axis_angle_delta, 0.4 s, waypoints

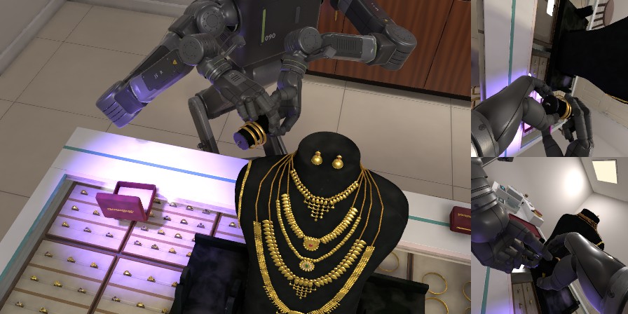R 424 -299 268, 49 12 -87, 84 22 50, 67, tips 14 5 125, 24 88 125, 7 88 126, -10 40 62, -22 40 55. L 420 -277 264, 27 -96 -2, -48 -15 87, 36, tips 15 -21 124, 24 -72 125, 5 -72 125, -10 -42 56, -22 -42 51. Camera 1152 -802 1111, -58 35 -73, 51 86 1

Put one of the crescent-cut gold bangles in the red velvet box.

right position: -0.5 -0.2 0.9; gripper: 6.8; thumb: 0.0 0.0 0.0; index: -0.1 0.1 0.0; middle: 0.0 0.0 0.0; ring: 0.0 0.0 0.3; little: 0.1 0.0 0.3
left position: 0.0 0.0 0.0; rotation: -0.87 -0.45 -0.21 0.1; gripper: 2.1; thumb: 0.4 -3.5 -1.2; index: -0.2 1.8 -0.5; middle: 0.0 1.7 -0.6; ring: 0.0 0.0 0.0; little: 0.0 0.0 0.0
